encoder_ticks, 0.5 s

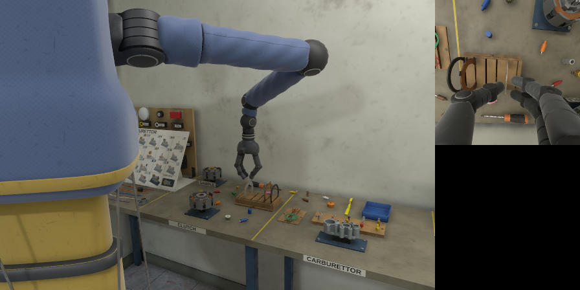R joints 69 77 -94 101 -65 -9 57, 592 -622 141, 2 2 -100, 58 81 3, 12, tips 0 -18 176, 15 16 178, -15 17 178. Torso joints 929. Base. Camera -862 -371 632, 97 -7 -22, -8 -100 -4
2832,2927,982,3198,1308,1949,2701,12,0,-18,176,15,16,178,-15,17,178,929,0,0,2048

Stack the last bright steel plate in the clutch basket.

2808,2913,977,3175,1337,1946,2688,12,0,-18,176,15,15,178,-15,17,178,929,0,0,2048
